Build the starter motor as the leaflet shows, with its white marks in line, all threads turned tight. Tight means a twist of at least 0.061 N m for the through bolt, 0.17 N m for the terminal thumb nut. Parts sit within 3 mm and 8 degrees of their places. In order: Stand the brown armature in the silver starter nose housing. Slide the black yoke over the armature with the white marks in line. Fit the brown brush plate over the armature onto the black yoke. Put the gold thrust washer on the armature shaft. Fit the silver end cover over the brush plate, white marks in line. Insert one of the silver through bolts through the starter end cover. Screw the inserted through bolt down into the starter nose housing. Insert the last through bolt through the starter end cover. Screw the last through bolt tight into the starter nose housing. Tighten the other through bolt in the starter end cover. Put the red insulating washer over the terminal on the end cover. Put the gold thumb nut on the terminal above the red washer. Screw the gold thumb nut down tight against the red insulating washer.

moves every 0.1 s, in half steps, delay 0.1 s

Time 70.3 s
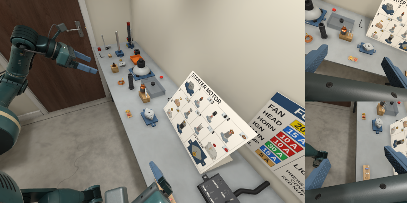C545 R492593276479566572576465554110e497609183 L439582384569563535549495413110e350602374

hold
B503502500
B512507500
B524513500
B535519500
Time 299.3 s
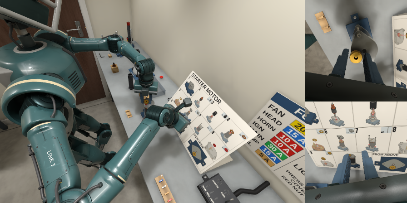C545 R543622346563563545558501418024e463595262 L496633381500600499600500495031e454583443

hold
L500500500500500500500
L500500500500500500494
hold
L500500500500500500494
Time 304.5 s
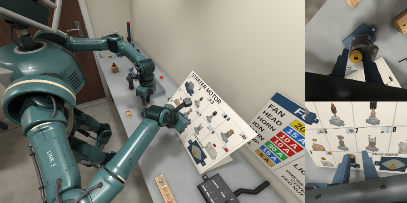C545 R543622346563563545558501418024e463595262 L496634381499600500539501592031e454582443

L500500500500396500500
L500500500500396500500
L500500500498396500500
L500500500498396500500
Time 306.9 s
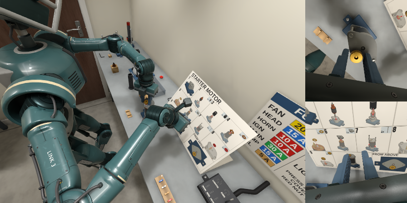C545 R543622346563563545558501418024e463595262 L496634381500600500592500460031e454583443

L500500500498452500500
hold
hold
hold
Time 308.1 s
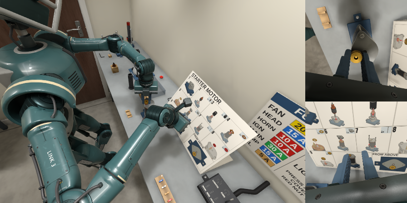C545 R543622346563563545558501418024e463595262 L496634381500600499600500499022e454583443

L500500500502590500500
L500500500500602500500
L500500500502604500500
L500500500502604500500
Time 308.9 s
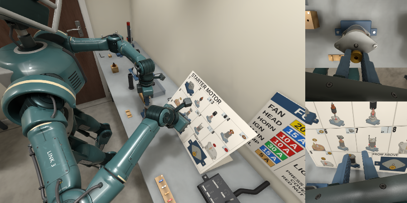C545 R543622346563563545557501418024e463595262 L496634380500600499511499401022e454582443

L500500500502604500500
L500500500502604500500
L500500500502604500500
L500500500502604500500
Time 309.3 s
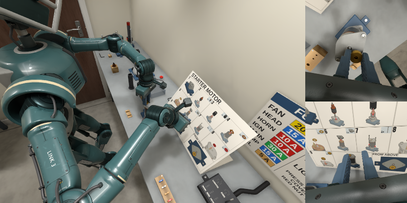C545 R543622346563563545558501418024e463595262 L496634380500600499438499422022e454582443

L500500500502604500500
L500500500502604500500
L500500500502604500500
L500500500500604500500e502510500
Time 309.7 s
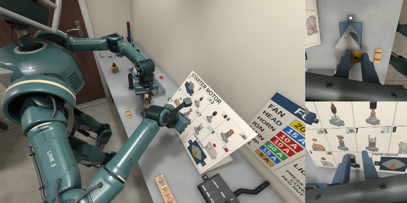C545 R543622346563563545558501418024e463595262 L496634380499600500401499488022e454582442

L500500500500604500500
L500500500500604500500
L500500500500604500500
L500500500500604500500
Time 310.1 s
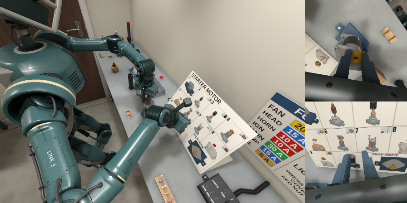C545 R543622346563563545558501418024e463595262 L496634380499600500422500562022e454583442

L500500500501604498500
L500500500501604498500
L500500500500604500500
L500500500500604500500
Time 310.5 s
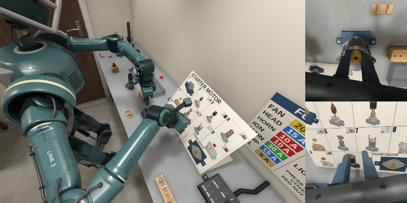C545 R543622346563563545558501418024e463595262 L496634380500600500488500599022e454583443

L500500500502606500500
L500500500502604500500
L500500500502588500500
L500500500502548500500
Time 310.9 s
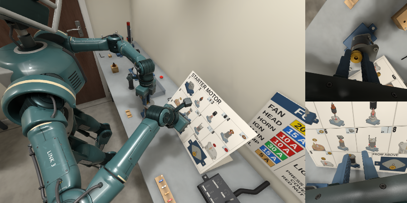C545 R543622346563563545558501418024e463595262 L496634380500600499561501579022e454582443

hold
hold
L500500500500500500510
L500500500500500500509
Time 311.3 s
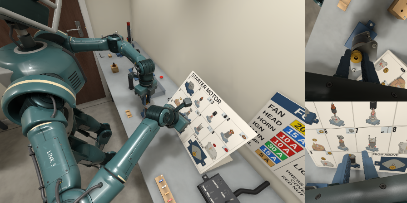C545 R543622346563563545558501418024e463595262 L496634380500600499571501571022e454582443

hold
hold
L500500500502498500500
L500500500500466500500
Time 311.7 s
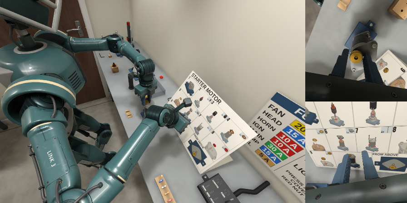C545 R543622346563563545558501418024e463595262 L496634380500600499571501571031e454582443

L500500500500424500500
L500500500500400500500
L500500500500396500500
L500500500498396500500
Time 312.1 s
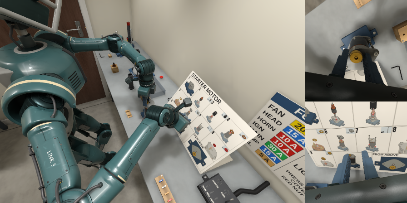C545 R543622346563563545558501418024e463595262 L496634380500600500521500598031e454582442

L500500500498396500500
L500500500500396500500
L500500500500396500500
L500500500500396500500
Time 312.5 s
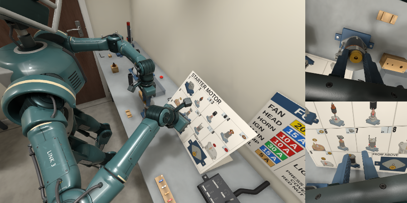C545 R543622346563563545558501418024e463595262 L496634380499600500446500584031e454582442

L500500500500396500500e500508500
L500500500500396500500
L500500500498396500500
L500500500498396499500
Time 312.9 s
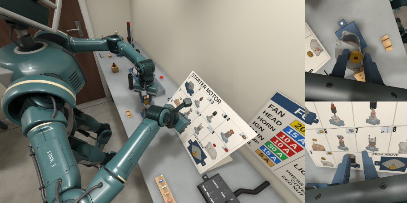C545 R543622346563563545557501418024e463595262 L496634380499600500402499521031e454583442

L500500500500396500500
L500500500500396500500
L500500500500396500500
L500500500500396500500
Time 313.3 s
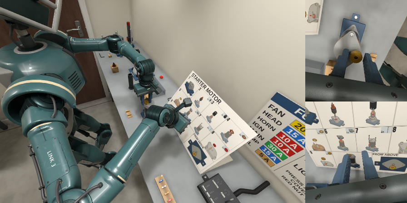C545 R543622346563563545558501418024e463595262 L496634380500600500416500446031e454583442

L500500500500396500500
L500500500500396500500
L500500500500396500500
L500500500498396500500
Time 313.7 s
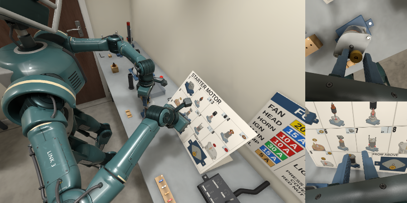C545 R543622346563563545558501418024e463595262 L496634380500600500479500402031e454583442

L500500500498396500500
L500500500500396500500
L500500500500398500500
L500500500500432500500
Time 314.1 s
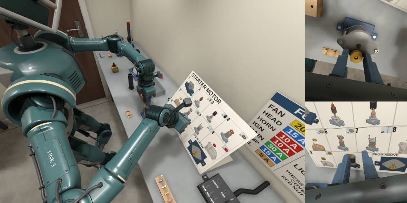C545 R543622346563563545558501418024e463595262 L496634380500600500554500416031e454583443

L500500500500472500500
hold
hold
L500500500500502500494
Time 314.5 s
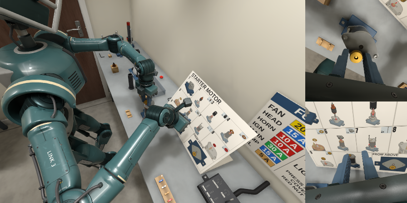C545 R543622346563563545558501418024e463595262 L496634380500600500571500430031e454583443

hold
L500500502500500500494
L500500502500500500494
L500500502500500500494
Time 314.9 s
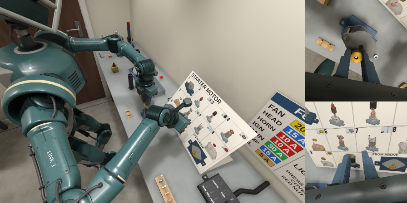C545 R543622346563563545557501418024e463595262 L496634380500600500571500429022e454583443

hold
L500500500500502500494
L500500500500536500500
L500500500500580500500
L500500502502602500500
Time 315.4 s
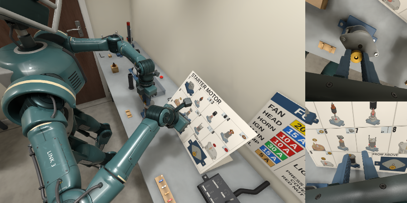C545 R543622346563563545558501418024e463595262 L496634380500600500556500417022e454583443

L500500502502606500500
L500500500502608500500
L500500500502608500500
L502500500502608500500
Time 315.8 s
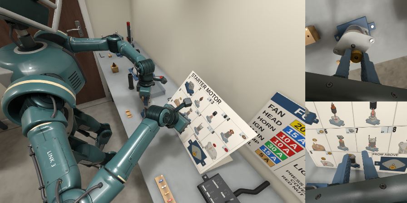C545 R543622346563563545558501418024e463595262 L496634380500600499479499402022e454583443

L502500500502608500500
L500500500502608500500
L500500500501606498500
L500500500500606498500
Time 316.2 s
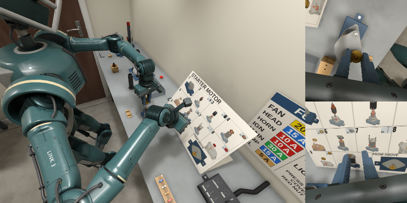C545 R543622346563563545558501418024e463595262 L496634381499600500415499448022e454582442

L500500500500608500500
L500500500502608500500
L500500500502606500500
L500500500500588500500
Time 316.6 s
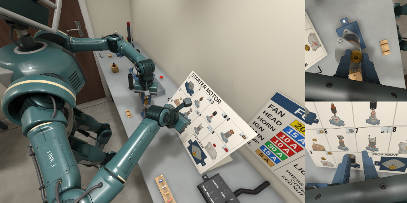C545 R543622346563563545558501418024e463595262 L496634381500600500403500525022e454582443

L500500500500568500500
L500500500500556500500
L500500500500552500500
L500500500500552500500
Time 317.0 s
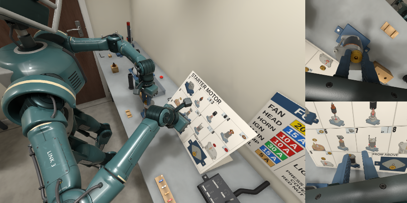C545 R543622346563563545558501418024e463595262 L496634381499600500428500569022e454582443

L500500500500552500500
L500500500500498500500
hold
hold
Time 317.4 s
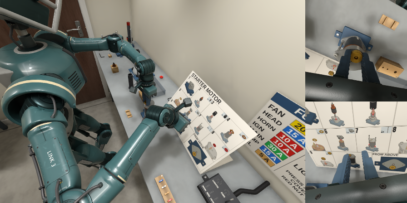C545 R543622346563563545557501418024e463595262 L496634381499600500439500579022e454582443

hold
hold
L500500500500498500510
hold
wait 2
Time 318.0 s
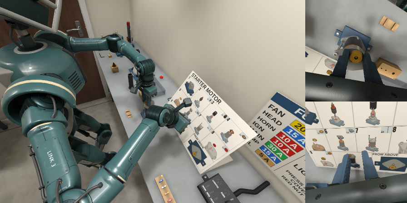C545 R543622346563563545558501418024e463595262 L496634381499600500438500578032e454582443

hold
hold
L500474500
L499450504498496500500
L493460522489482499500
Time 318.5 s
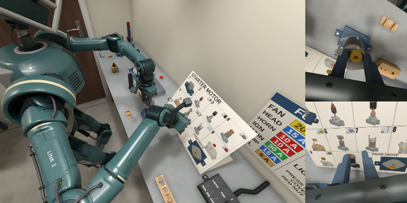C545 R543622346563563545558501418024e463595262 L496632381499600499438500578032e454581443

L486486543477464498500
L480498561467448498500
L477496572460440498500
L476494576460436498500
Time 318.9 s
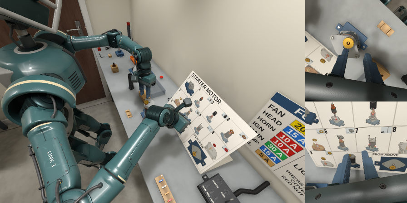C545 R543622346563563545558501418024e463595262 L494627389503599484420512559032e450582459

L476492578458434498500
L477492580458434498500
L479492582460434498500
L480492583460434498500
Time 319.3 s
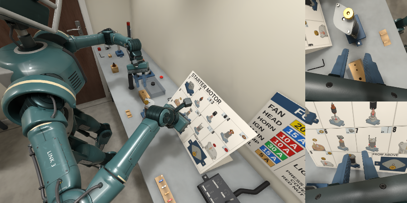C545 R543622346563563545558501418024e463595261 L489625406520590460404525508032e432590486

L480490585458434496500
L480490585458436496500
L481490587460436498500
L481492587460436498500
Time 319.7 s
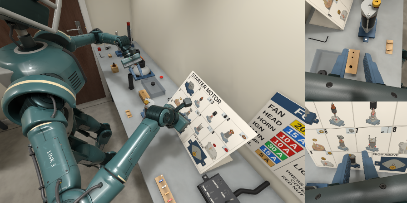C545 R543622346563563545558501418024e463595261 L485623425545574450414522454032e405597502

L482492585462440497500
L485494572468450498500
L488494552477462498500
L493498529487478499500
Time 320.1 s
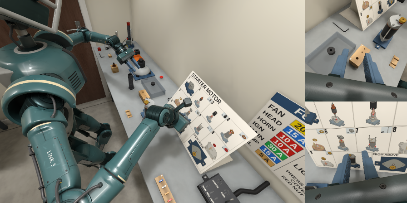C545 R543621346563563545558501418024e463595262 L481621442568560457444505418032e381596507

hold
hold
hold
hold
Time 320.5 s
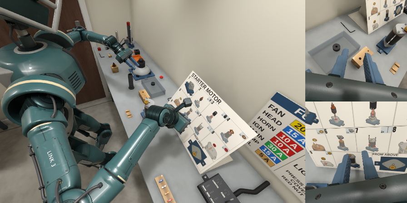C545 R543622346563563545557501418024e463595262 L480621446572557461452500412032e377595508

hold
hold
hold
hold
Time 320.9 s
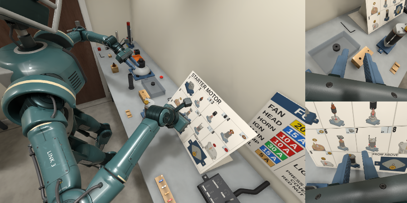C545 R543622346563563545558501418024e463595262 L480621446572557461452500412032e377595508

hold
hold
hold
hold
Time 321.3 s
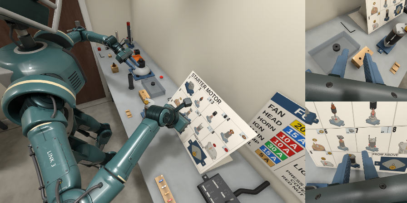C545 R543622346563563545558501418024e463595262 L480621446572557461452500412032e377595508

done
